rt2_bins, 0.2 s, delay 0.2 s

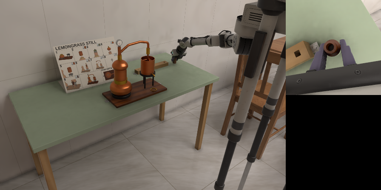R 953 -317 762, 56 -20 -80, -33 -94 0, 29. Base. Camera -253 1007 1493, 66 -55 -52, -63 -77 1

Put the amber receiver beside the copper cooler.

0 108 156 141 128 128 138 255 128 128 128
